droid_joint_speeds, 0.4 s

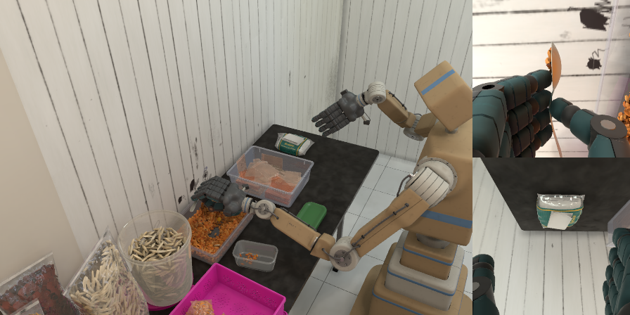R joints 26 44 134 33 -98 -56, 576 -304 966, 77 0 -64, 0 100 0, 156, tips 0 -96 181, 43 93 184, 14 93 184, -14 93 184, -43 93 184. L joints 31 24 79 -23 -19 44, 826 396 922, 99 16 3, 2 3 -100, 0, tips 0 11 178, 43 -10 183, 14 -10 183, -14 -10 183, -43 -10 183. Torso joints 390. Camera -29 1410 2031, 45 -68 -58, -85 -52 -6

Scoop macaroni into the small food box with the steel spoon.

[0.00, 0.00, 0.00, 0.00, 0.00, 0.00, 0.00, 0.000, 0.000, 0.000, 0.000, 0.000, 0.000, 0.000, 0.000, 0.000, 0.000, 0.000, 0.000, 0.000, 0.000, 0.000, 0.02, 0.03, -0.05, 0.19, 0.00, -0.26, 1.00, 0.000, 0.000, 0.000, 0.000, 0.000, 0.000, 0.000, 0.000, 0.000, 0.000, 0.000, 0.000, 0.000, 0.000, 0.000, 0.000]
